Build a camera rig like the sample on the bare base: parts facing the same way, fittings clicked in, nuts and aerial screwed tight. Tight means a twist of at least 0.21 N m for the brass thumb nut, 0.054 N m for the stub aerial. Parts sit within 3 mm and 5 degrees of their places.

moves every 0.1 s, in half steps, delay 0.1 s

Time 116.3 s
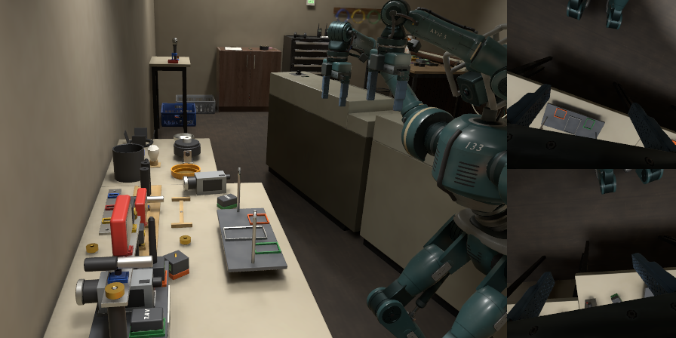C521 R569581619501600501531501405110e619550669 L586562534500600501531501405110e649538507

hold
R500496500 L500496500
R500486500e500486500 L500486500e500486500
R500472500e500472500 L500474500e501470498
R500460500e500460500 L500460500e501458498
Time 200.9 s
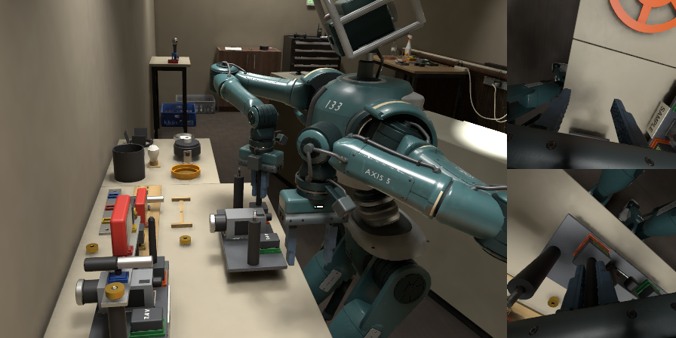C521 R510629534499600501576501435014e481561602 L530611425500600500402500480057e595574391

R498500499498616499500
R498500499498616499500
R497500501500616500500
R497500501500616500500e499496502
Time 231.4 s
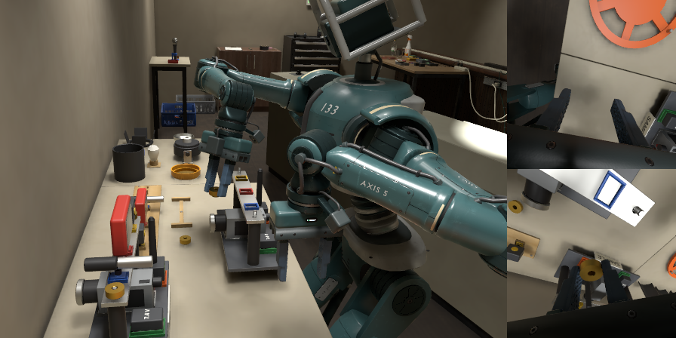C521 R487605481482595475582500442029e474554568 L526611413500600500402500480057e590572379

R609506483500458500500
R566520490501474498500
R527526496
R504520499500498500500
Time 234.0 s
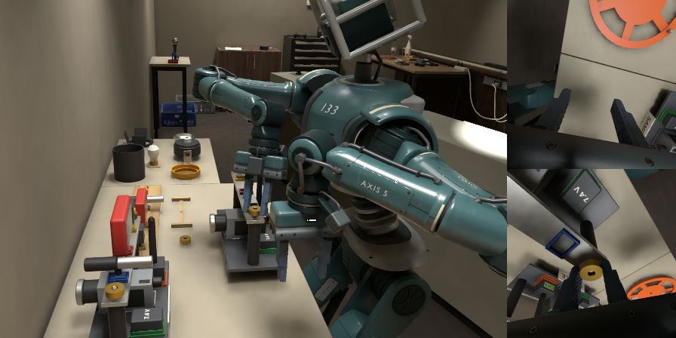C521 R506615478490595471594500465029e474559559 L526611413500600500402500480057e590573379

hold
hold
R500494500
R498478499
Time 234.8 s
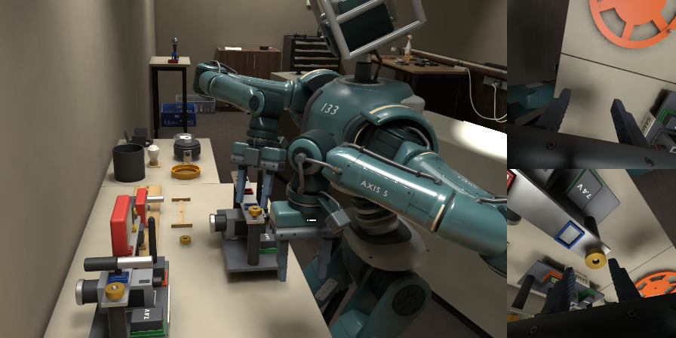C521 R500608480486596475587500451050e474554562 L526611413500600500402500480057e590572379

R381524562510594489500
R382544573508600488500
R393556577506600487500
R406568581505600485500
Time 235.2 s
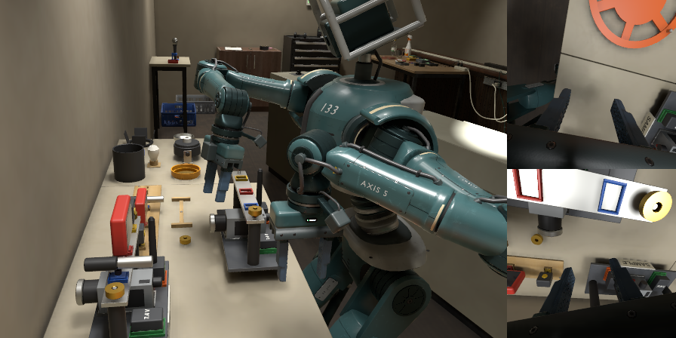C521 R479612491482598490545499411050e474556570 L526611413500600500402500480057e590573379

R421580586501600484500
R440592586499598485500
R459604579496598486500
R478616567494598487500e514560549
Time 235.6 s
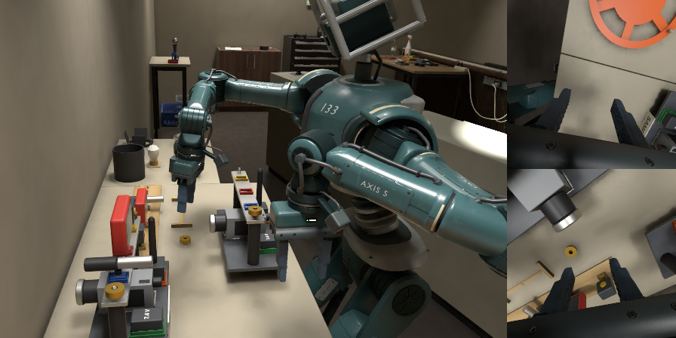C521 R463628509491600502474500403050e474566583 L526611413500600500402500480057e590573379

R491610547493584489500e514554536
R498580525496554494500
R502546507498526499500
R502518501
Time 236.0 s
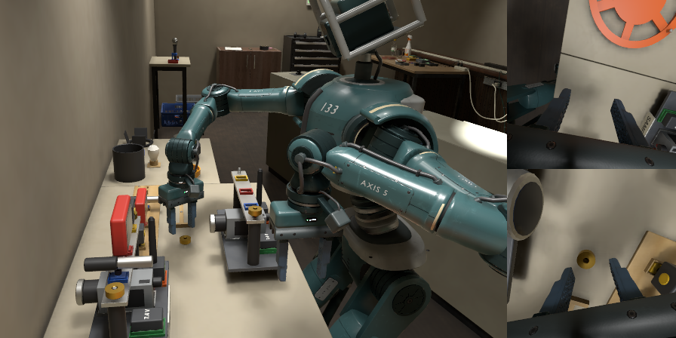C521 R460650520500600501425500433050e477577590 L526610413500600499402500480057e591572379

hold
hold
hold
R506512502499500497500
R511526504
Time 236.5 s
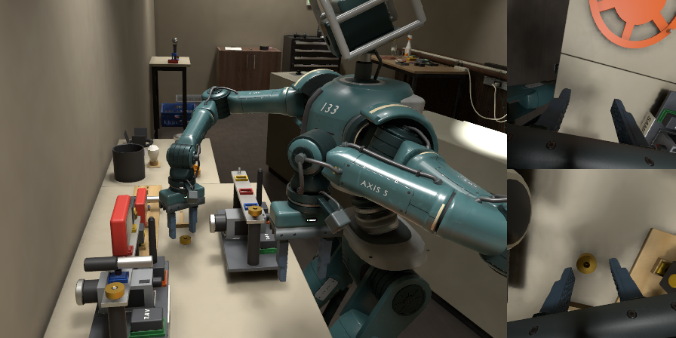C521 R460652520499600500423500436050e477578590 L526611413500600500402500480057e591572379

R509532505
R504524501
R500514500
hold
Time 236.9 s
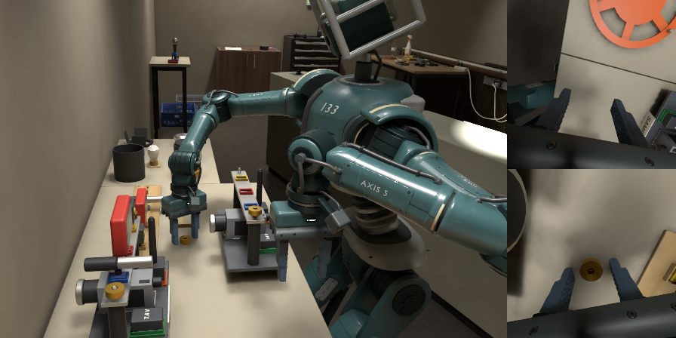C521 R462658520500600500423500436050e478581591 L526611413500600499402500480057e590572379

hold
R500500500
R500500500500500500468
hold
hold
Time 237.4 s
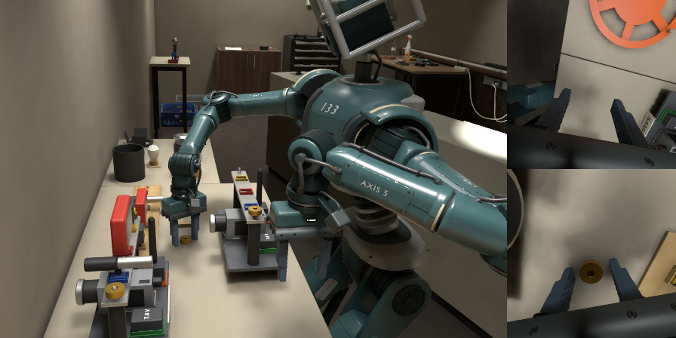C521 R462658520500600500423500436044e478581591 L526611413500600499402500480057e590572379

hold
hold
hold
R500498500
R500482500500502500500
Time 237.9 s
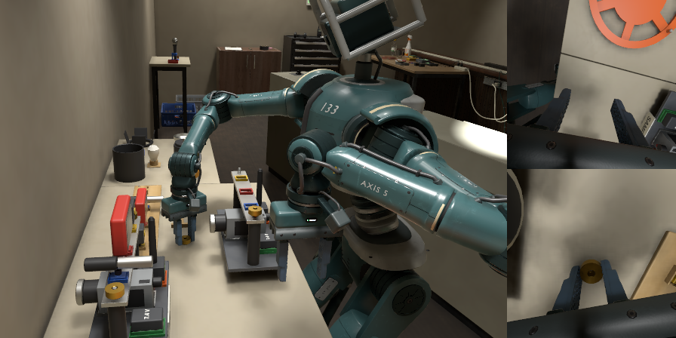C521 R462658520500600500423500436028e478581591 L526611413500600499402500480057e590572379

R503460503500504500500
R514424515500514500500
R526396530500522500500
R537380542500528500500
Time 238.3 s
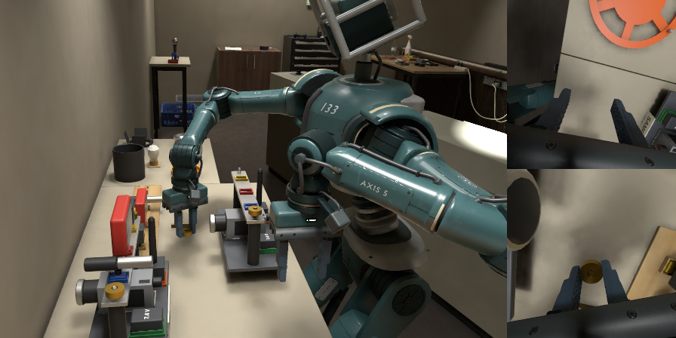C521 R463647522500600500419500442028e479575596 L526611412500600500402500480057e590572379

R546380547501528498500
R555384552501530498500e532444557
R560388553501530498500e539444561
R570396556501530498500e545450561
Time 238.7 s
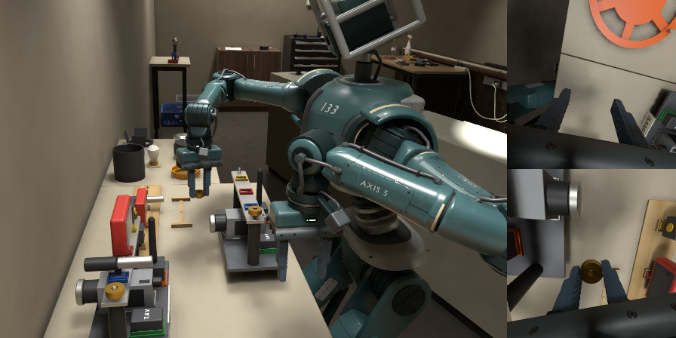C521 R473622532500600499408499460028e486563609 L526611413500600500402500480057e591572379

R578408557501528498500e549458556
R584438551503526499500
R585474542503522499500
R557504525501514498500
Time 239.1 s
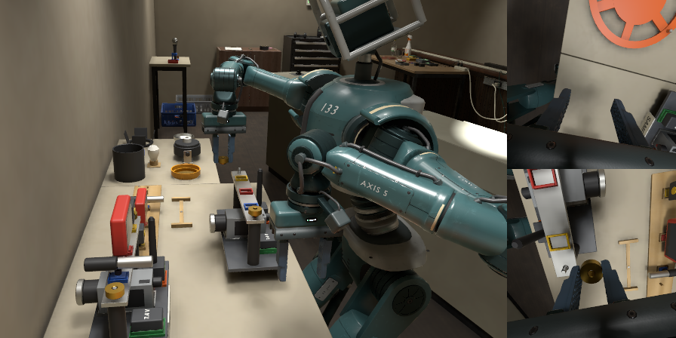C521 R487607542499600499403499476028e493557617 L526610413500600500402500480057e590572379

R526518511501508498500
R508516501
R503506499
hold
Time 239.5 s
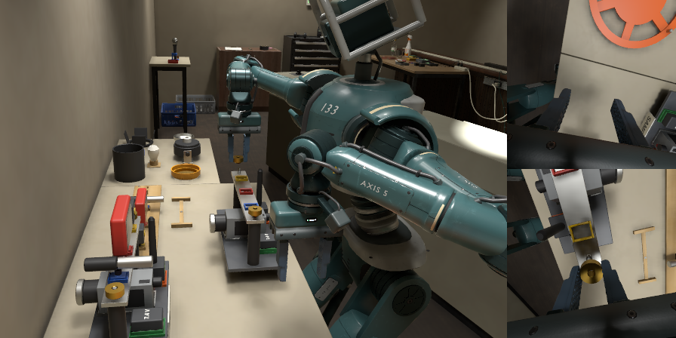C521 R495609546500600500401500484028e496558621 L526611413500600500402500480057e590572379

hold
R502508501498500499500
R504516501
R504520501
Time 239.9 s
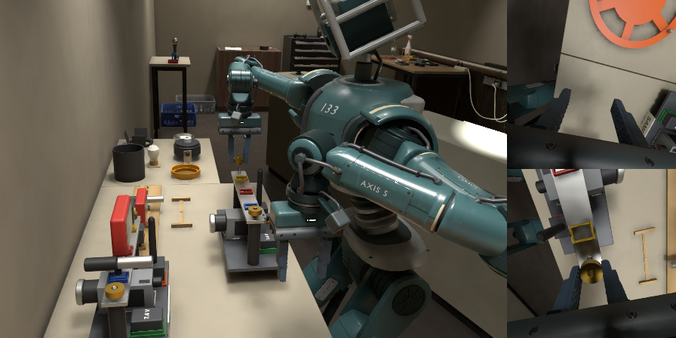C521 R495610546500600499401500483028e496559621 L526611413500600500402500480057e590572379

R502518501
R500518500
R500516500
R500514500
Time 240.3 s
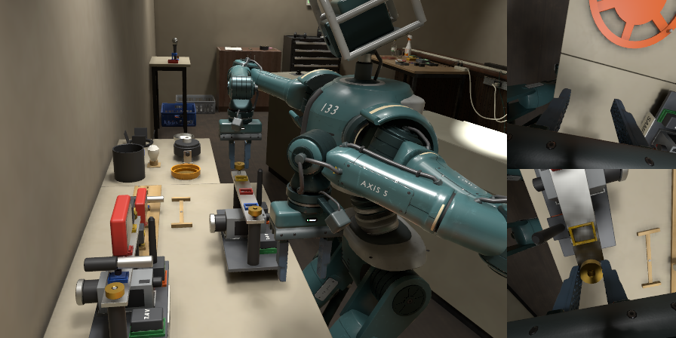C521 R496614546500600499401500483028e496561621 L526611413500600500402500480057e590572379

R500510500
hold
hold
L496496513500484500489
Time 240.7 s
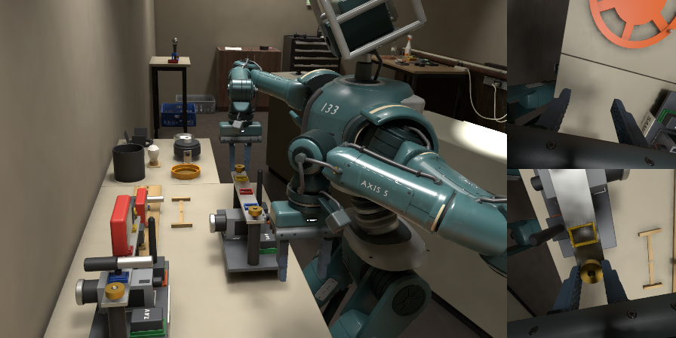C521 R496615546500600499401500483028e496561621 L526610413500600500402500480057e590572379

L490488530500466500500
L483480553500440500500
L478474573500418500500
L477472583500406500500
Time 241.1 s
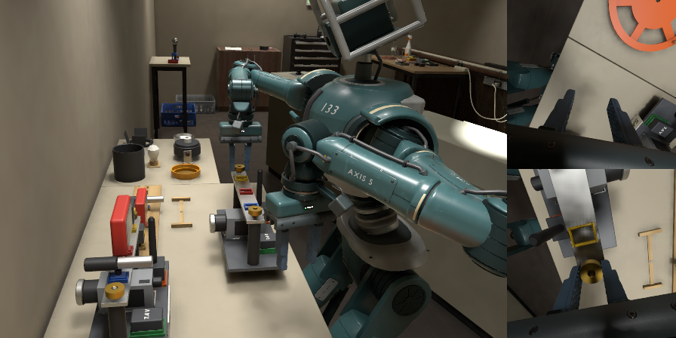C521 R496615546500600499401500483028e496562621 L523607423500600499417500444046e579568376

L475472584502402501500
L474474586502402501500e392448509
L474476586502402501500e393442520
L473478588502400501500e395438531
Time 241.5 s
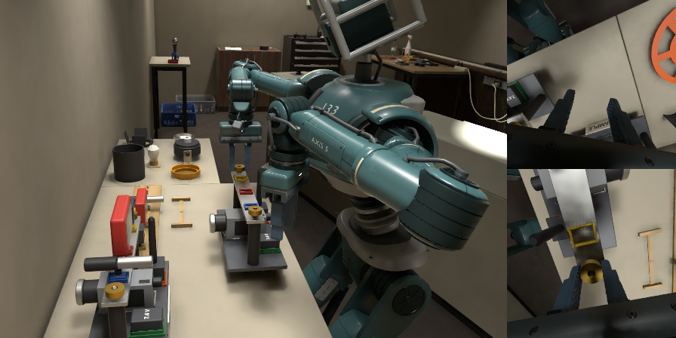C521 R496615546500600499401500483028e496562621 L518602439500600499464499407046e562560376

L473480590502398501500
L472484592502398501500
L471488594502398501500
L472498592502398501500e416440571
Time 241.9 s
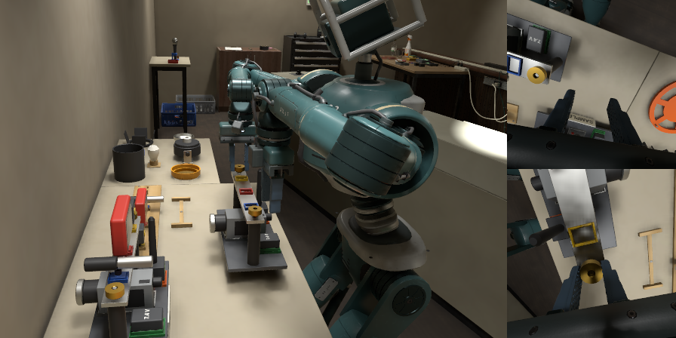C521 R496615546500600499401500483028e496562621 L513598458500600500535499406046e539547385

L472508592502398501500e424444578
L475528578502400501500e436460574
L480548561502406501500
L488550536502432501500
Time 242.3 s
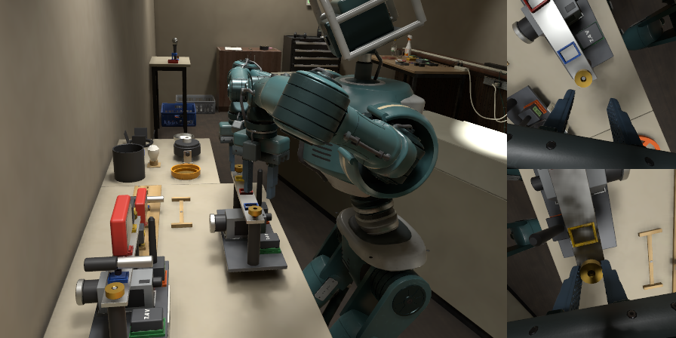C521 R496615546500600499401500483028e496561621 L507603477501600500592499460046e520535404

L495538515502464501500
L497520501
hold
hold
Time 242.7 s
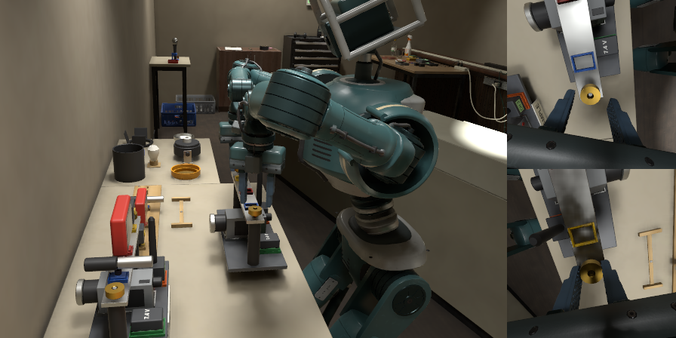C521 R496615546500600499401500483028e496561621 L506608479500600500597500475046e517537406

hold
L497516501499488502500
L497528501497478501500
L497530501498482499500
L497522501
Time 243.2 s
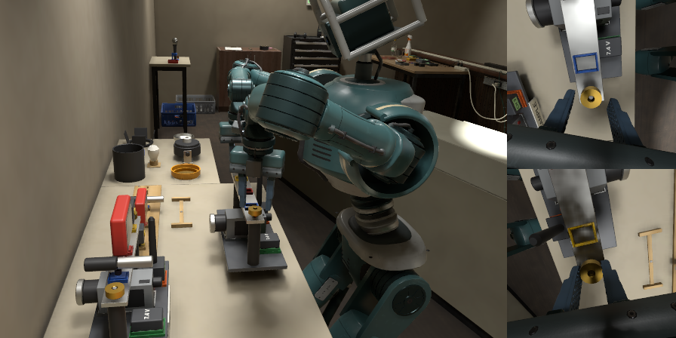C521 R496615546500600499401500483028e496561621 L506612479500600499599500485046e515538407

L498514499
hold
L500500500
hold
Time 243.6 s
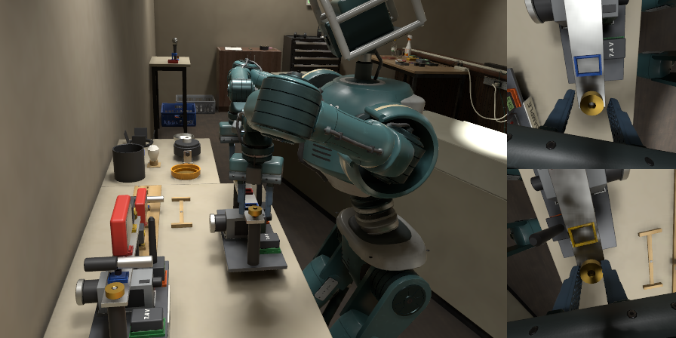C521 R496615546500600499401500483028e496561621 L506614479500600500599500486046e515538407

R500500500
hold
hold
hold
R500500500500500500504 L500500500500500500477
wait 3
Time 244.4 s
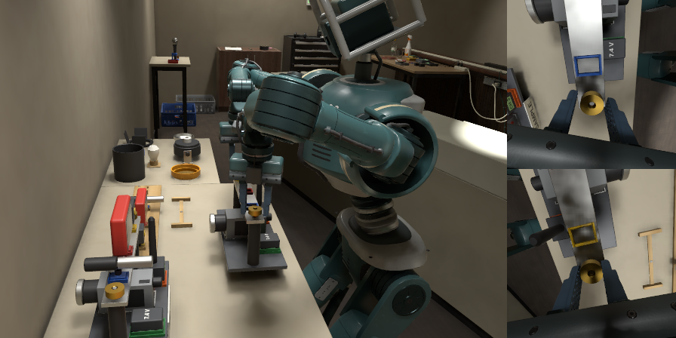C521 R496615546500600499401500483028e496561621 L506614479500600500599500486030e515538407

hold
hold
R500500500500502500500 L500500500500504500492
R500500500500520500500 L500500500500538500500
R498502499501542498500 L498500499500582500500
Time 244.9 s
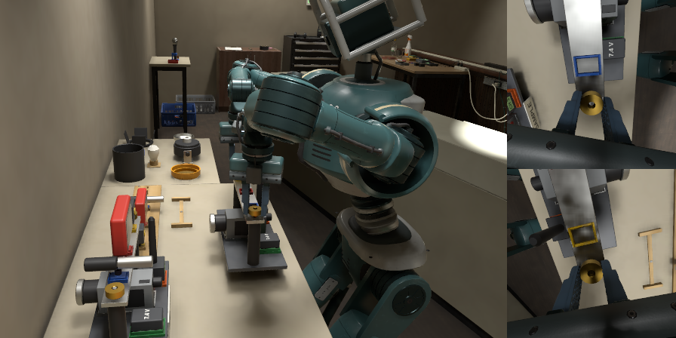C521 R496615546500600499401500484028e496561621 L506614479500600500599500485028e515538407

R498502499501556498500 L498500499500608500500
R497502501501560498500 L498500499500614500500e496516494
R497502501499560497500 L498500499500614500500
R497502501501560498500 L500500500500616500500
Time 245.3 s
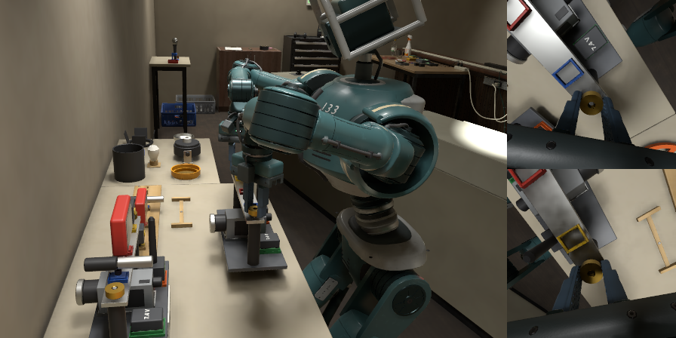C521 R496615546500600499402501519028e496561621 L506614479500600500567500426028e514542406

R497502501501560498500 L498500499500616500500
R497502501501560498500 L498500499500616500500e499514497
R497502501501560498500e502494501 L498500499500616500500
R497502501501560498500 L498500499500616500500
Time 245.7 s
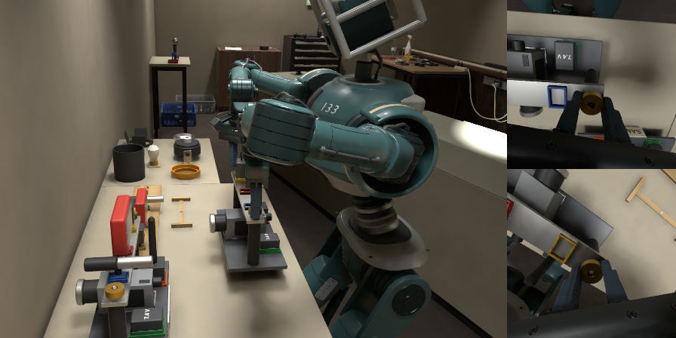C521 R496615546500600499422501563028e496561622 L506614479500600500480500402028e513547405

R497502501501560498500 L498500499500616500500
R497502501499560497500 L497500501498616499500
R497502501499562497500 L497500501498616499500e494514500
R497502501501562498500 L497500501500616500500
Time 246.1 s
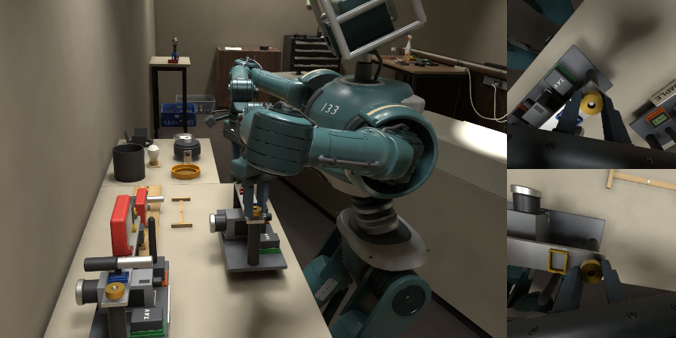C521 R496615546500600499451501587028e496560622 L506614479500600500419500441028e512550404

R497502501501560498500 L497500501500614500500
R497502501499560497500 L497500501500614500500e498510499
R497502501499560497500 L497500501500616500500
R497502501501560498500e501494503 L497500501500616500500
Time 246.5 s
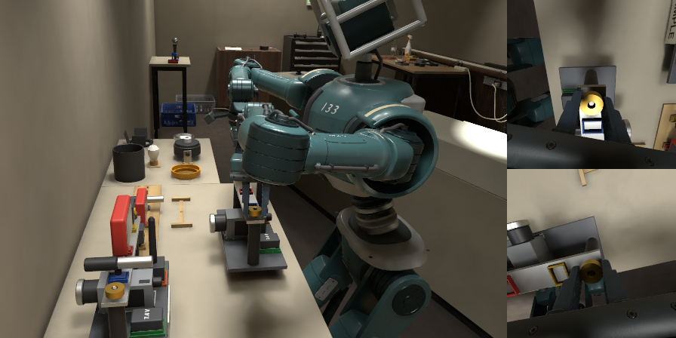C521 R496615546501600499498501600028e497560622 L506614479500600500404500529028e511553404

R497502501501560498500 L497500501500616500500
R497502501501560498500 L497500501500616500500
R497502501501562498500 L497500501500616500500e499510497
R497502501500562500500 L497500501500616500500
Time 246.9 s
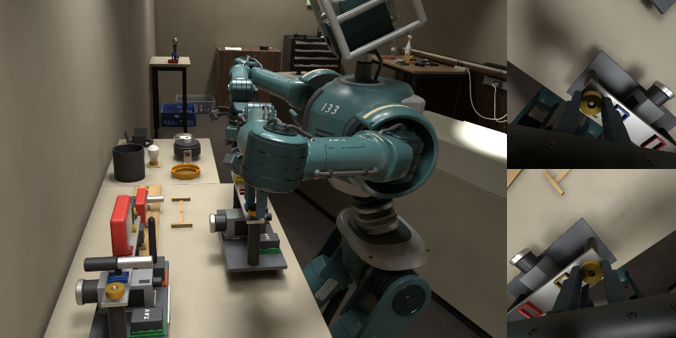C521 R496615546501600499534501594028e497559622 L506614479500600500449500586028e511556404

R497502501500560500500 L497500501500616500500
R497502501501560498500 L497500501500616500500e498510499
R497502501501560498500 L497500501500616500500
R497502501501560498500 L497500501499616502500
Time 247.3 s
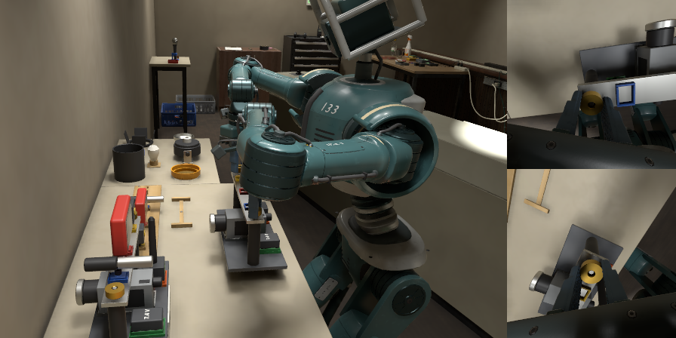C521 R496615546501600499571500570028e497559622 L506614479500600500530500596028e511559404

R497502501501560498500e502492501 L497500501499616502500
R497502501501558498500 L497500501498612499500
R497502501501540498500 L497500501498578499500
R497502501501518498500 L497500501499534502500
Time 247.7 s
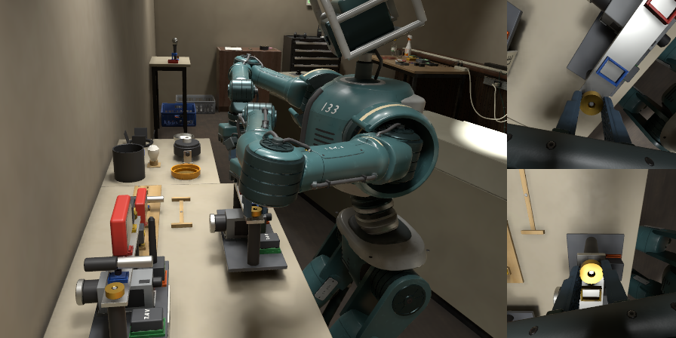C521 R496615546500600499595500531028e497558622 L506614479500600500593500536028e510562404

hold
hold
R500500500500500500500
hold
hold
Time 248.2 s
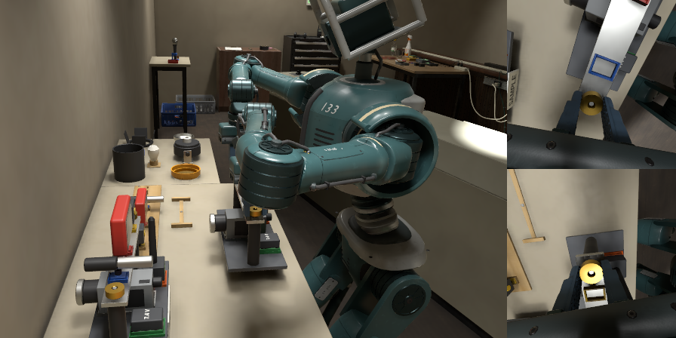C521 R496615546500600499596500526028e497558622 L506615479500600500596500529028e510562404

hold
R497500501500452500510 L497500501500454500510
R497502501500406500500 L497500501500408500500
R497502501499386502500 L500500500500386500500
R500500500499386504500e500502500 L502500501499386502500e501484503
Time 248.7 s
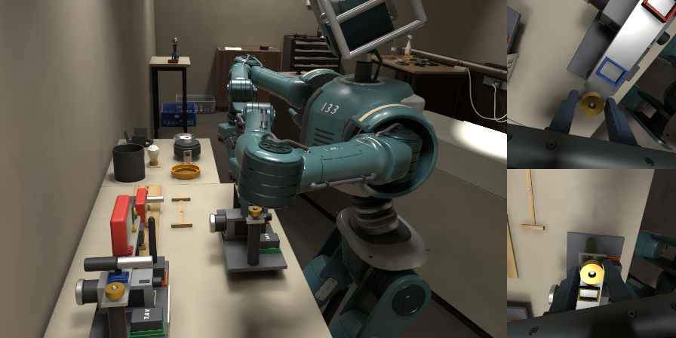C521 R496615546501600499583500556038e497559622 L506614479500600500582500557038e510562404

R500500500499384504500 L502500501499386502500
R500500500499384502500 L500500500500386500500
R500500500499384502500 L500500500502386501500
R500500500499384502500e500500500 L500500500502386501500e503488497
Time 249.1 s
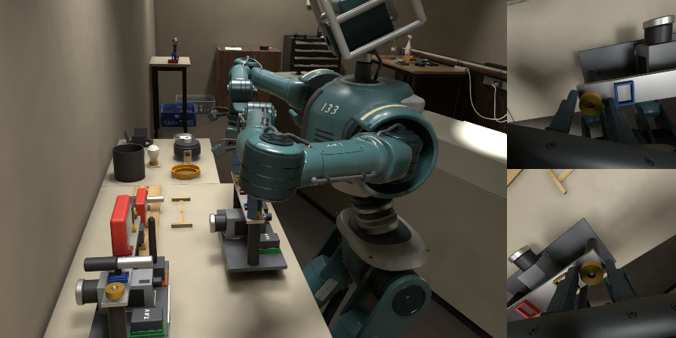C521 R496615546501600499515501599038e497560622 L506614479500600499514501599038e510559404

R500500500499384504500 L500500500500386500500
R500500500499384504500 L500500500500386500500e502484501
R500500500499386502500 L500502500500386500500
R500500500499386502500 L500500500500386500500
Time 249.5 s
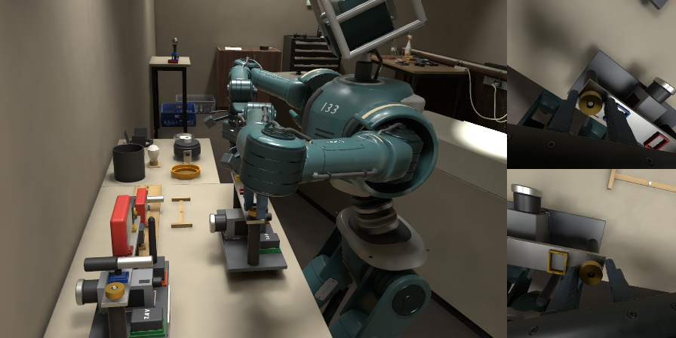C521 R496615546501600499429501570038e496561622 L506615479499600500429500571038e511556404

R500500500499384502500e500502500 L500500500500386500500e502484501
R501500503499384502500 L500500500500386500500
R500500500499384502500 L500500500500386500500
R500500500499384502500 L500500500502386501500
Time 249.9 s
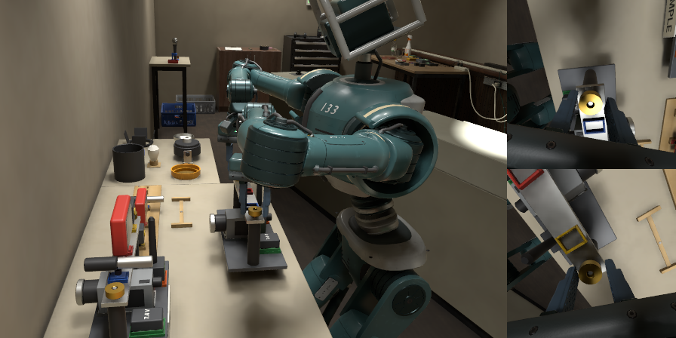C521 R496615546501600499400501505038e496562622 L506615479500600499400500506038e511554404

R500500500499384502500e500500500 L500500500502386501500e504484499
R500500500499386502500 L501500498500386500500
R500500500499386504500 L500500500500386500500
R500500500499384504500 L500500500500386500500e503484503
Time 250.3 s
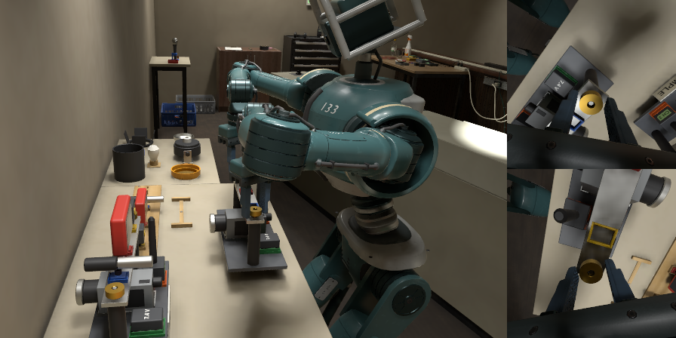C521 R496615546501600499429500429038e496563622 L506615479500600500428499431038e512551404

R500500500499384502500 L500500500500386500500
R500500500499384502500e500500500 L500500500500386500500
R500500500499384502500 L500500500502386501500
R500500500499384502500 L500500500502386501500e506482502
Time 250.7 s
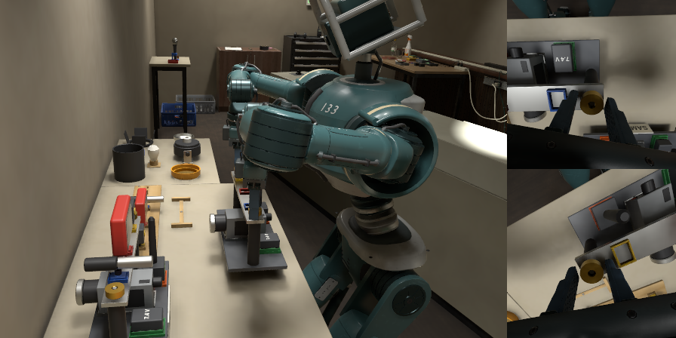C521 R496615546501600499505499400038e496564622 L506615479500600499502499400038e512548405

R500500500499384502500 L500500500500386500500
R500500500499386502500 L500500500500386500500
R500500500499384504500e501500503 L500500500500386500500
R500500500499400502485 L502500501500402500485
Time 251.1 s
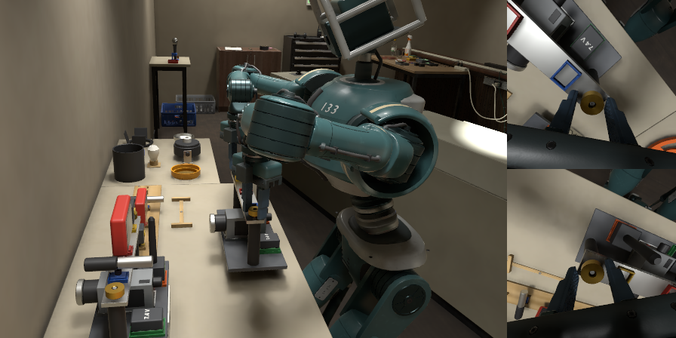C521 R496615546501600499578498437038e496565622 L506615479500600500575500433038e513545406

R500500500500478500500 L500500500500478500500e501492503
R500500500501562498500 L500500500500562500500
R497500501503606499500 L498500499500606500500
R497500501503616499500 L498500499500616500500
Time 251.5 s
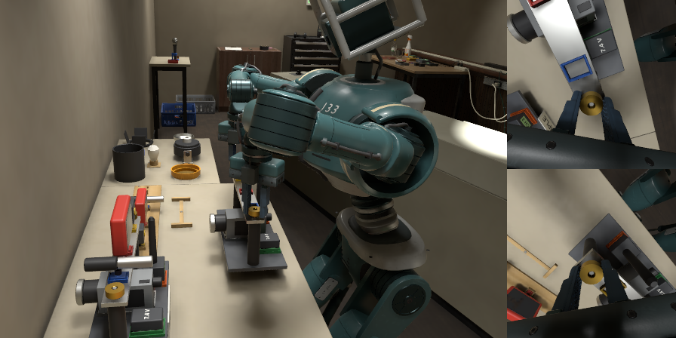C521 R496615546501600499584498445029e496565621 L506615479500600500580500440029e513545406

R497500501501618498492e502492501 L498500499500616500492e499512497
R497500501501618498500 L498500499500616500500
R497500501501618498500 L498500499500616500500
R497500501501618498500 L497500501500616500500
